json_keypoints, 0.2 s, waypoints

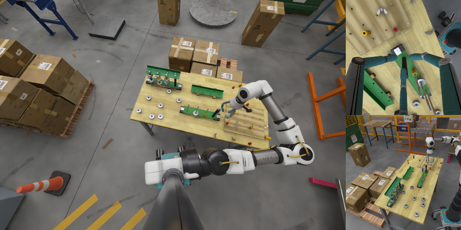R 332 -448 194, 0 1 -100, -15 99 1, 34, tips 0 -23 199, 20 11 200, -20 12 199. Base. Camera 41 -19 1044, 36 -4 -93, -13 -99 -1
{"arm": {"points": [331.5, -449.7, 313.7, 335.8, -474.6, 193.3, 327.5, -421.5, 194.0], "thumb": [0.0, -22.9, 199.1], "index": [20.4, 11.5, 199.8], "middle": [-20.1, 12.0, 199.4]}, "base": [0.0, 0.0, 0.000]}

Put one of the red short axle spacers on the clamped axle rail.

{"arm": {"points": [312.8, -485.2, 256.2, 315.9, -511.0, 136.1, 309.5, -457.9, 136.4], "thumb": [0.0, -22.4, 199.0], "index": [20.6, 11.4, 199.8], "middle": [-20.2, 12.0, 199.4]}, "base": [-0.1, 0.0, 0.000]}
